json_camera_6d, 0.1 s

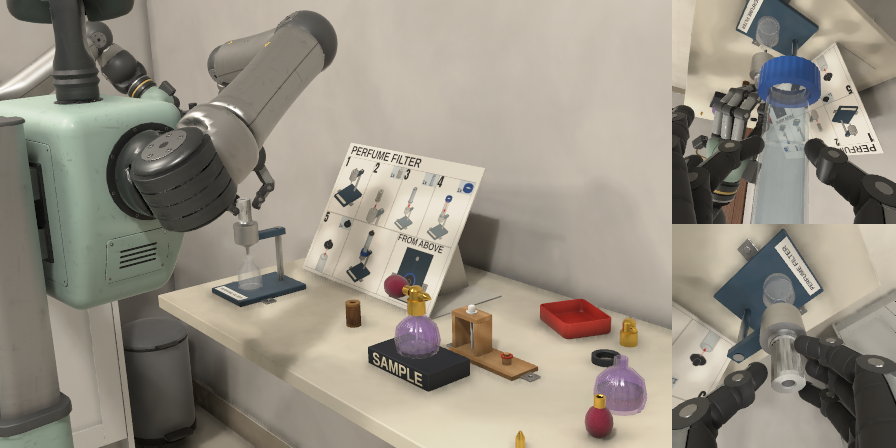R -183 -45 1844, -1 81 58, -100 1 -3, 31, tips 0 -23 145, 23 17 145, 0 26 147, -23 19 146. L -293 -171 1913, 71 69 -13, 41 -26 88, 33, tips 0 26 144, 23 -80 145, 0 -24 146, -23 -78 145. Base. Camera 625, -5 -96 -26
{"right": {"position": [-0.183, -0.045, 1.844], "rotation": [0.030, 0.583, -0.812, -1.000, 0.011, -0.029], "gripper": 0.031, "thumb": [0.000, -0.023, 0.145], "index": [0.023, 0.017, 0.145], "middle": [0.000, 0.026, 0.147], "ring": [-0.023, 0.019, 0.146]}, "left": {"position": [-0.293, -0.171, 1.913], "rotation": [-0.572, 0.675, 0.465, 0.406, -0.259, 0.876], "gripper": 0.033, "thumb": [0.000, 0.026, 0.144], "index": [0.023, -0.080, 0.145], "middle": [0.000, -0.024, 0.146], "ring": [-0.023, -0.078, 0.145]}, "base": [0.000, 0.000, 0.000]}

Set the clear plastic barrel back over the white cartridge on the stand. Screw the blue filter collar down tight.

{"right": {"position": [-0.183, -0.060, 1.838], "rotation": [0.022, 0.582, -0.813, -1.000, 0.009, -0.020], "gripper": 0.047, "thumb": [0.000, -0.032, 0.145], "index": [0.023, 0.030, 0.147], "middle": [0.000, 0.033, 0.146], "ring": [-0.023, 0.031, 0.147]}, "left": {"position": [-0.292, -0.171, 1.912], "rotation": [-0.572, 0.676, 0.465, 0.406, -0.259, 0.876], "gripper": 0.018, "thumb": [0.000, 0.005, 0.137], "index": [0.023, -0.079, 0.145], "middle": [0.000, 0.006, 0.133], "ring": [-0.023, -0.078, 0.145]}, "base": [0.000, 0.000, 0.000]}
